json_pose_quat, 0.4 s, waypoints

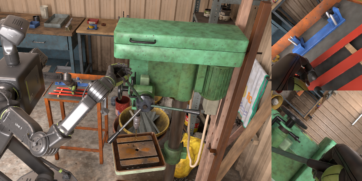R 594 -133 1329, 82 57 -2, -57 81 -15, 0, tips 18 55 119, 17 61 126, 4 40 121, -11 45 119, -27 50 109. L 131 591 729, -1 0 -100, -4 -100 0, 6, tips 17 -32 106, 18 -62 108, 6 -43 67, -9 -40 59, -21 -40 54. Base. Camera 634 -1088 1864, -1 84 -54, 100 4 4
{"right": {"position": [0.594, -0.133, 1.329], "rotation": [0.680, -0.265, 0.665, 0.160], "gripper": 0.000, "thumb": [0.018, 0.055, 0.119], "index": [0.017, 0.061, 0.126], "middle": [0.004, 0.040, 0.121], "ring": [-0.011, 0.045, 0.119], "little": [-0.027, 0.050, 0.109]}, "left": {"position": [0.131, 0.591, 0.729], "rotation": [0.002, 1.000, -0.021, -0.004], "gripper": 0.006, "thumb": [0.017, -0.032, 0.106], "index": [0.018, -0.062, 0.108], "middle": [0.006, -0.043, 0.067], "ring": [-0.009, -0.040, 0.059], "little": [-0.021, -0.040, 0.054]}, "base": [0.000, 0.000, 0.000]}

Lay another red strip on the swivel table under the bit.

{"right": {"position": [0.595, -0.136, 1.327], "rotation": [0.680, -0.264, 0.664, 0.166], "thumb": [0.025, 0.074, 0.108], "index": [0.020, 0.038, 0.116], "middle": [0.005, 0.038, 0.119], "ring": [-0.011, 0.043, 0.118], "little": [-0.028, 0.050, 0.109]}, "left": {"position": [0.131, 0.591, 0.752], "rotation": [-0.001, 1.000, -0.016, -0.007], "gripper": 0.000, "thumb": [0.018, -0.035, 0.104], "index": [0.019, -0.055, 0.105], "middle": [0.006, -0.043, 0.065], "ring": [-0.010, -0.041, 0.057], "little": [-0.021, -0.041, 0.052]}}
